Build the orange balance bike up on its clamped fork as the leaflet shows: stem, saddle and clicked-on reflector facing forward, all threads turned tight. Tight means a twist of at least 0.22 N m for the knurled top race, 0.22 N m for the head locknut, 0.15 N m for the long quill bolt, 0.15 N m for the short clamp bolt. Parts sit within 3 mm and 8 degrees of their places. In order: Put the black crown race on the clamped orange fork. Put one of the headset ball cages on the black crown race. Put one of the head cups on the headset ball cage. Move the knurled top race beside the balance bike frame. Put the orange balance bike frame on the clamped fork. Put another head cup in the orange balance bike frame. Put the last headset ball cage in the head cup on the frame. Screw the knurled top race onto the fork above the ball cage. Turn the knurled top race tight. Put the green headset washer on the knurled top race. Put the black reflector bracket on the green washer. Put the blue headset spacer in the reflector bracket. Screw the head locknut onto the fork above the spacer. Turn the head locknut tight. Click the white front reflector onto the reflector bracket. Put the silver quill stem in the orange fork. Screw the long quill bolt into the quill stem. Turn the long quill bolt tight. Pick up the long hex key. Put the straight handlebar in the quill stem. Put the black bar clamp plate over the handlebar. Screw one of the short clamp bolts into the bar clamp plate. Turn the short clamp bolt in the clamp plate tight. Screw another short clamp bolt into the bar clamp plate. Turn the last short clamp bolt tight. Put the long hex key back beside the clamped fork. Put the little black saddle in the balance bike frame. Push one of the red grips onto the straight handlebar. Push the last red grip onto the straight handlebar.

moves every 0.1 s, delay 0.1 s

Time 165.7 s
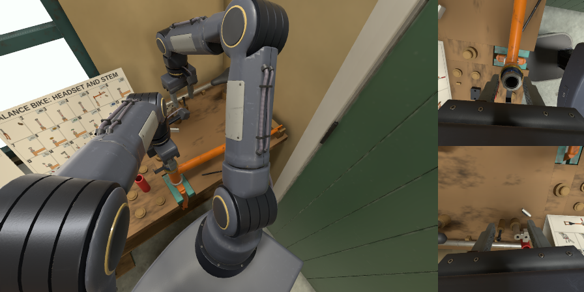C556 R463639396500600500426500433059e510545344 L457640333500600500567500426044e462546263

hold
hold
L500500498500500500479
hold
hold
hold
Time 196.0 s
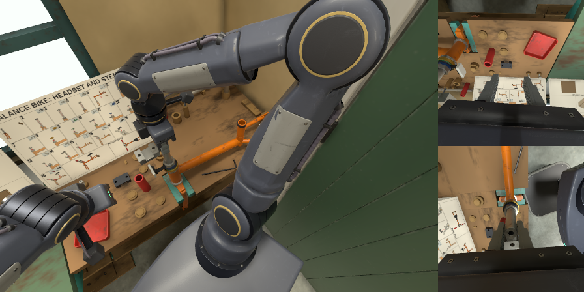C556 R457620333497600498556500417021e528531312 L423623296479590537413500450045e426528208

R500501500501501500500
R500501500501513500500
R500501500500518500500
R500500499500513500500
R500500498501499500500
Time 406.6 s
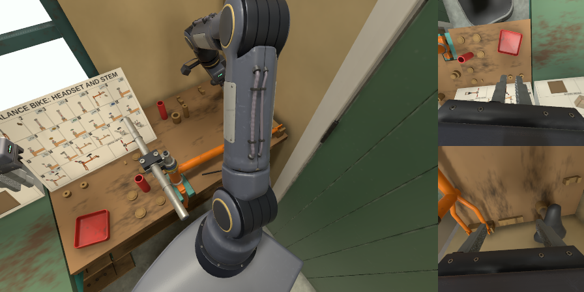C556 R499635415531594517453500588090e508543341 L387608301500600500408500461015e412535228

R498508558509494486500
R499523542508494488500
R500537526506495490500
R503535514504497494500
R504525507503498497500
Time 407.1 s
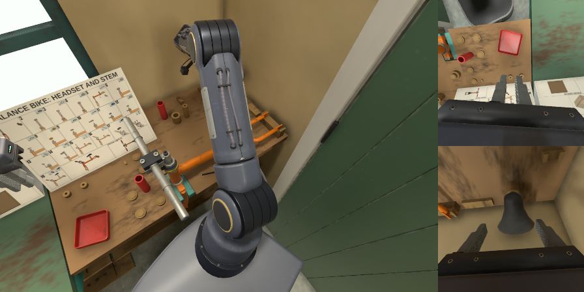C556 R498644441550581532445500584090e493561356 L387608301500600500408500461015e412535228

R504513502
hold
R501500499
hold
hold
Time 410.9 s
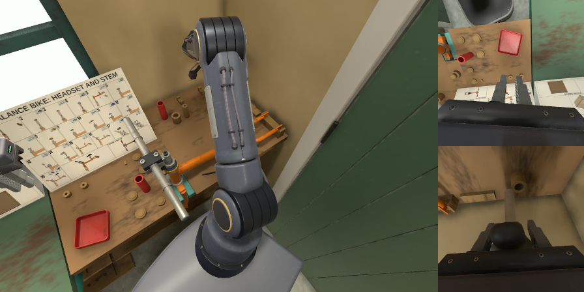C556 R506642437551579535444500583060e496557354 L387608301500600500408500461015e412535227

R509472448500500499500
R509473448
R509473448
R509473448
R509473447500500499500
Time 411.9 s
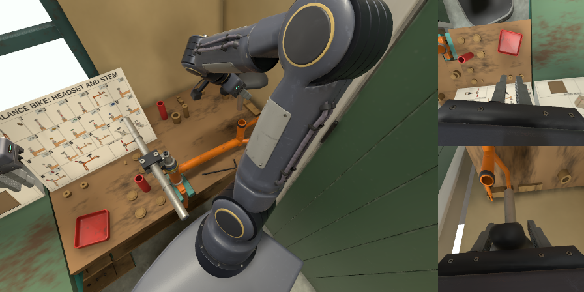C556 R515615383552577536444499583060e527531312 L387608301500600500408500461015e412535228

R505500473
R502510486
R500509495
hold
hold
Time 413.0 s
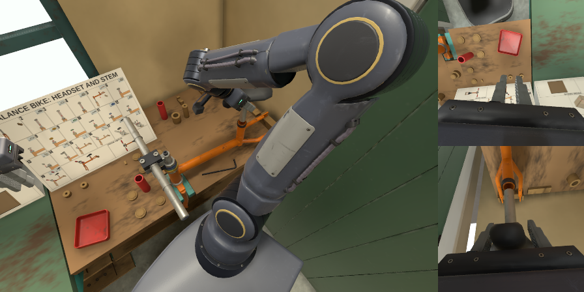C556 R517617374553577536444500583060e535531306 L387608301500600500408500461015e412535228

R500504499499500501500
R500503499
R501503499
R501503499
R500504498
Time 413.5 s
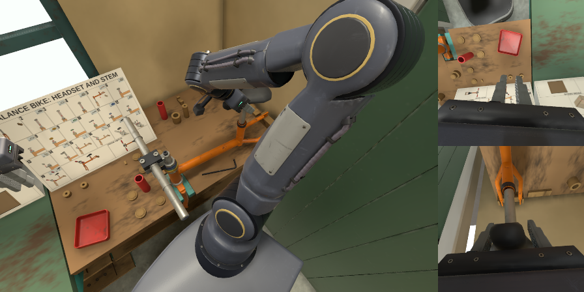C556 R517620374552578535444500583060e534531307 L387608301500600500408500461015e412535228

R500504498
R500503499
R500501499
hold
hold
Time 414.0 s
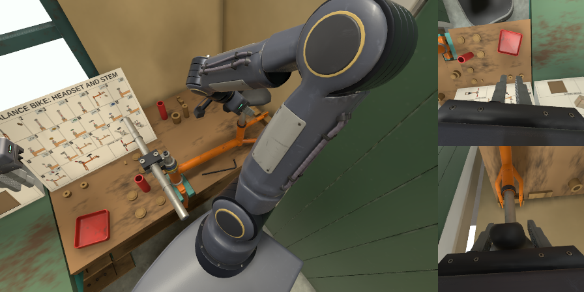C556 R517622374552578535444500583060e532531308 L387608301500600500408500461015e412535228

R500505499
R500512499
R500515499
R500514499
R500515499
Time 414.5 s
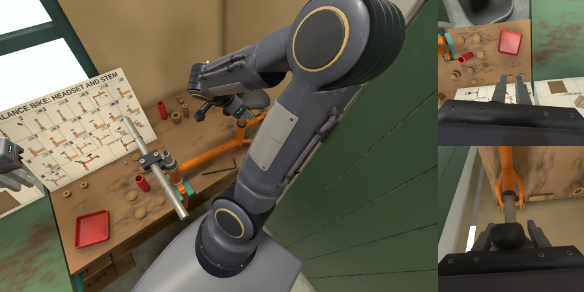C556 R517627374552578535444500583060e529531311 L387608301500600500408500461015e412535228

R500515499
R500514499
R500514499
R500511500
R501507500500500501530
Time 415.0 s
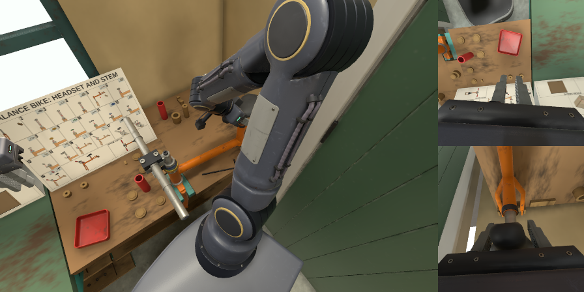C556 R517635374552578535444500583060e523531316 L387608301500600500408500461015e412535228

R501504500
hold
hold
hold
hold
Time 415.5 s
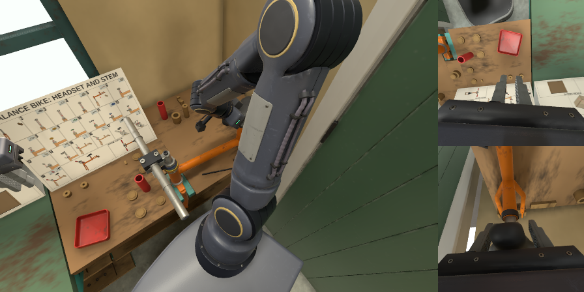C556 R517637374552578535444500583064e522531317 L387609301500600500408500461015e412535228

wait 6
R501500499
hold
hold
R495491495 L505498502496495498529
R489482491 L510499505492489495500
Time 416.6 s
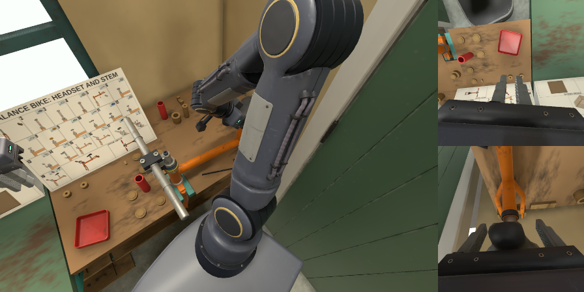C556 R517638374551578535444500583090e522531317 L387608301500600500408500461015e412535228

R484474488500499500500 L516513508488482491500
R481469488499497501500 L521530511485477487500
R481471494496487504500 L523538513484474484500
R483476500492476507500 L523538514484474484500
R485480503490469508500 L525539515485473482500
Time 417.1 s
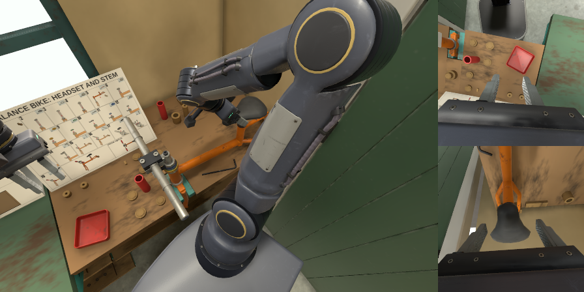C556 R508625369546581537437500577090e532531309 L395619306522596481427503432044e408543246

R486485505489467508500 L525538516488473481500
R486491504488467506500 L524537517490474480500
R486495503487467505500 L524537519491473479500
R486499502486467504500 L524537521493474479500
R487500502486467502500 L525539522495475479500
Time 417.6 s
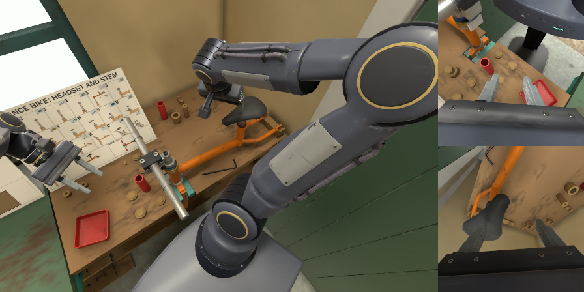C556 R500618372512593535404501528090e545534300 L408639316564575481470501405044e398562261

R488501502486466500500 L524539522498478481500
R489502501486466499500 L521535520500482485500
R489506501487467497500 L517524514501488491500
R489510502488469496500 L514515507501494496500
R491511502491475496500 L508507502501498499500
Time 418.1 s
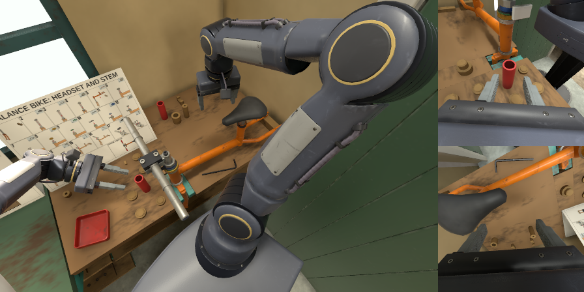C556 R494619373497599514404500473090e537532307 L420657326585552503504499400044e389580266

R494508501494483497500
R498504499497491498500
hold
hold
hold
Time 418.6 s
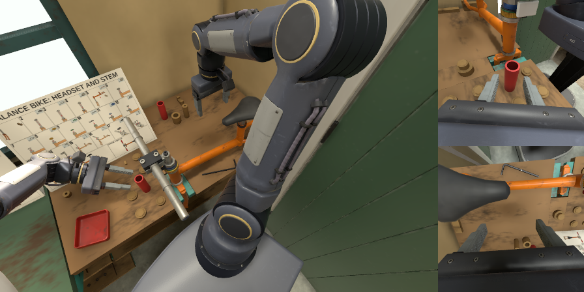C556 R491624375500600500418500442090e526531313 L422660327586550506507500400044e389581266

hold
R500499499
L502500499
L507503499
L513506500
L517508500
L518509499
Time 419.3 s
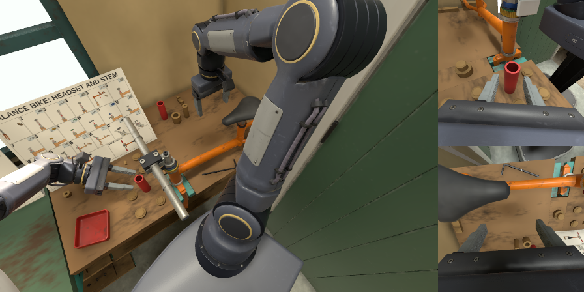C556 R491624375500600500418500443090e526531313 L424661328586550506507500400044e390581267

L515508499
L512506499
L508503500
hold
hold
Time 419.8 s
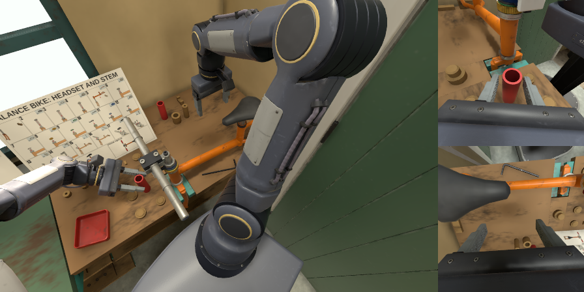C556 R491624375500600500418500443090e526531313 L432666328586550506507500400044e391582269

L500499498500499500474
hold
hold
hold
hold
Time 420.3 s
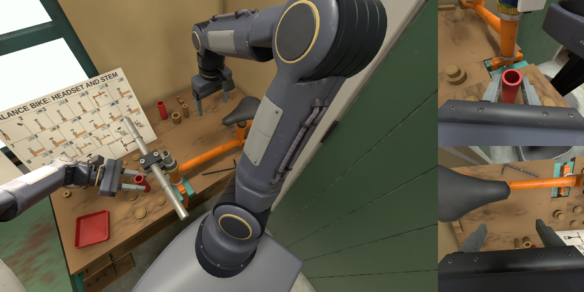C556 R491624375500600500418500443090e526531313 L432666328586550507508500400036e391581268

hold
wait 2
L498489500500501500500
L494478501501502503500
L481471504502506510500
L466469509503510518500
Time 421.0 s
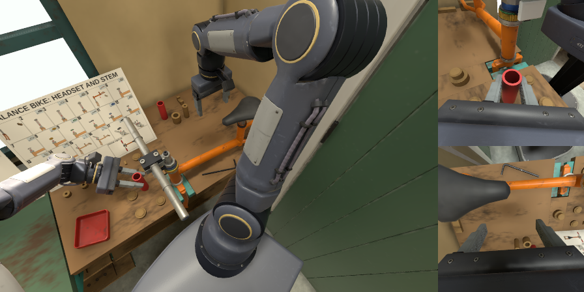C556 R491624375500600500418500443090e526531313 L431661329585552506507500400029e392578267

L457467514505512523500
L458467516506514525500
L465470521509516528500
L474474526512517530500
L480475530516517531500
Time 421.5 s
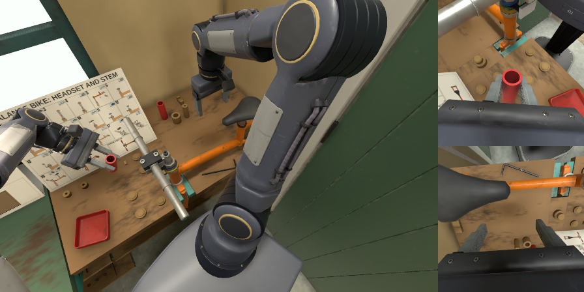C556 R491624375500600500418500443090e526531313 L412645337558582496482509402029e403568270

L484477532518517531500
L487478533520517528500
L490478535522518526500
L499481540524518525500
L511487545525517523500
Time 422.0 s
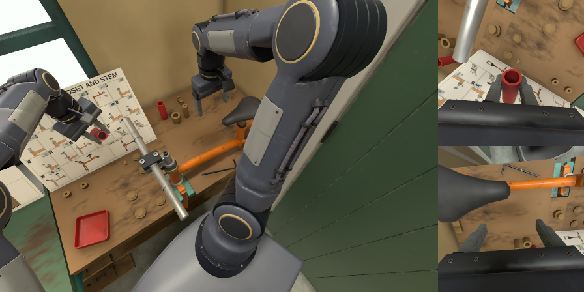C556 R491624375500600500418500443090e526531313 L403633355510598517445520419029e417558270

L523495545523515518500
L530501540520512513500
L526503523513508508500
L517502506507504504500
L509500499
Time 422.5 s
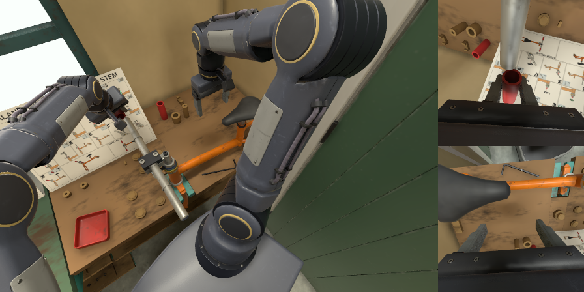C556 R491624375500600500418500443090e526531313 L414630375491585551421525444029e428554271

hold
hold
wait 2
L501500498
L501500497
L502500495501500501500
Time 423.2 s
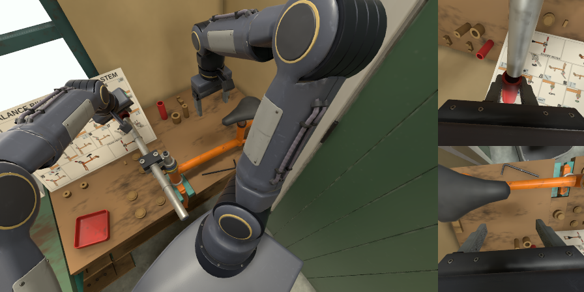C556 R491624375500600500418500443090e526531313 L416630375491584554420526445029e429553271

L502499494
L502499494500499500500
L502499494
L503499494
L503499494
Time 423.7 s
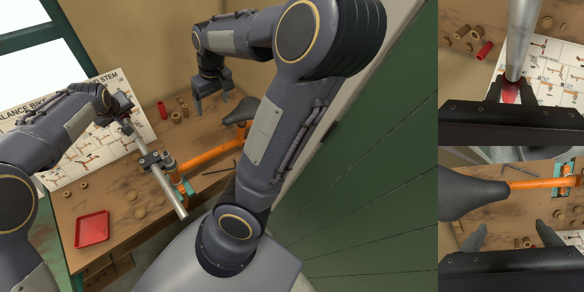C556 R491624375500600500418500443090e526531313 L417631373490584554421526445029e430551269

L503499495
L504499494
L504500494
hold
L501500498
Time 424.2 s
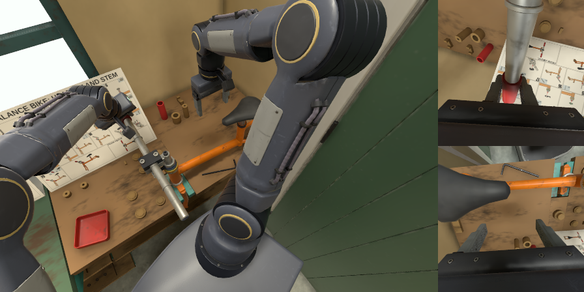C556 R491624375500600500418500443090e526531313 L418631371490584554421526445029e431549268

hold
hold
L505500493
L509500486
L511500483
L511500483
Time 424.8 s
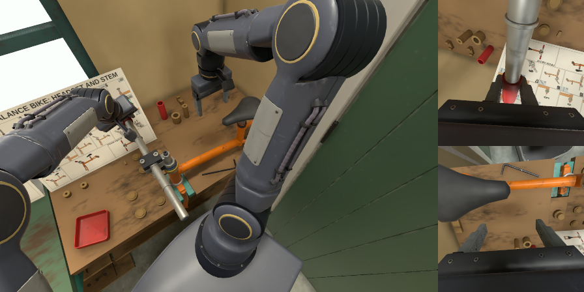C556 R491624375500600500418500443090e526531313 L420631368490584554421526445029e433547266

L511500483
L511500483
L512500483
L511500483
L510500485
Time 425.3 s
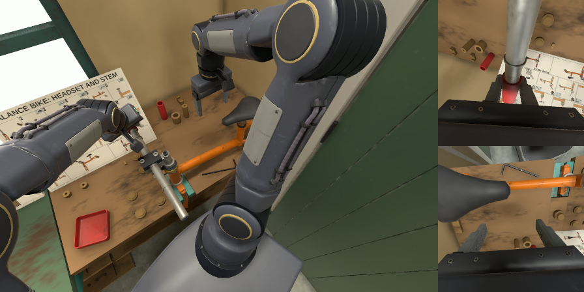C556 R491624375500600500418500443090e525531313 L426630360490584554421526445029e437542260

L509500487
L505500492
L502500496
hold
hold
L501500497
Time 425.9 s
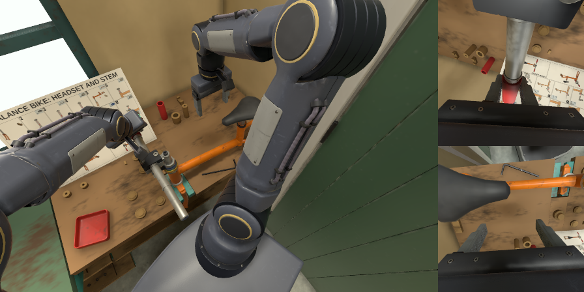C556 R491624375500600500418500443090e525531313 L429630355490584554421526445029e439540257

L502500496
L503500495
L503500495
L503500495500500500500
L503499495
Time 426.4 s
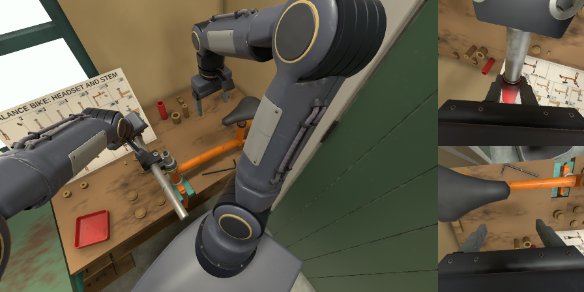C556 R491624375500600500418500443090e525531313 L430630354490584554421526445029e440539256

L502499496
L500499499
hold
hold
hold
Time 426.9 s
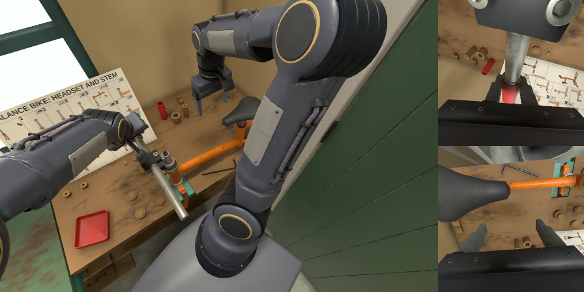C556 R491624375500600500418500443090e526531313 L431630353490584554421526445029e440539255

hold
hold
hold
L500500499500500500516
hold
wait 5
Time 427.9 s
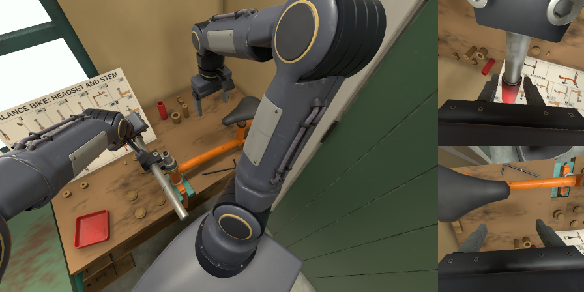C556 R491624375500600500418500443090e525531313 L431631353490584554421526445045e440539256

hold
R495495501497510499460 L502489492
R490493503493521498460 L502479484
R485500505489528499460 L498473475499500500500
R483509506488532500462 L492473468498500500500
R481514507487535501500 L482477459496500499500
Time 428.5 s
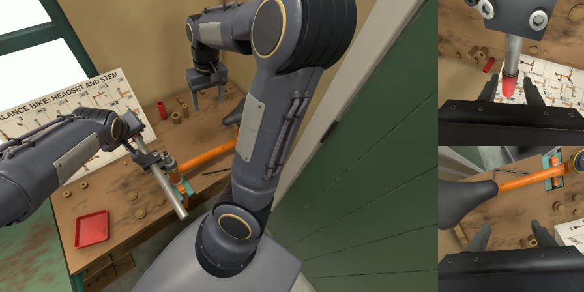C556 R487623376500600490406497466067e517531318 L431624348490584553421526445045e439535248

R481514507487534501500 L472484452493500499500
R480513508487534502500 L467488448491500499500
R479513508488534503500 L467490447490500498500
R479514509488535505500 L467490445488500498500
R479513509489535506500 L467490446487500498500
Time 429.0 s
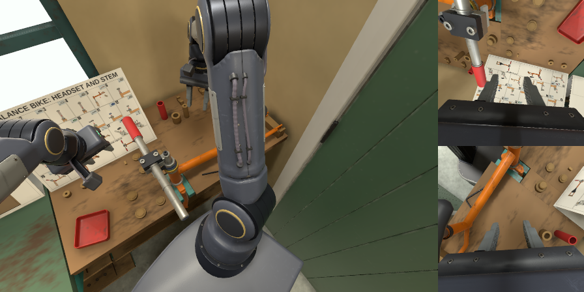C556 R476631381485594470405494531044e499537331 L417615323492590543421520442045e430529227

R478513511490535508500 L467491445486500498500
R477513511491535509500 L467491445486500497500
R478513512493535510500 L467492446486500497500
R478512513494535511500 L466493445487500497500
R478511514495534512500 L466496445488500498500
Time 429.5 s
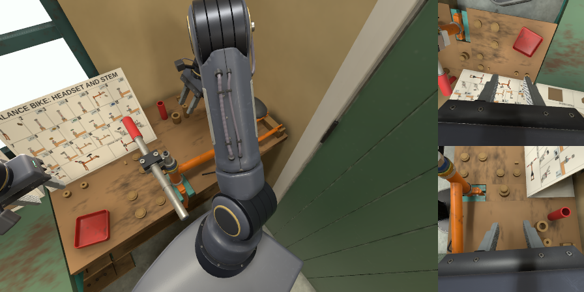C556 R464638388452584474445494583044e496543339 L399610295496598520421510439045e425528212

R478512515495534513500e501504505 L467499446489499498500
R479513516496534513500e500504504 L470503450491499499500
R478515517498535513500e501504505 L472504455493500499500
R478517518500535513500e500505507 L479504466495500499500
R479520519502534513500e499509512 L486502478496500499500
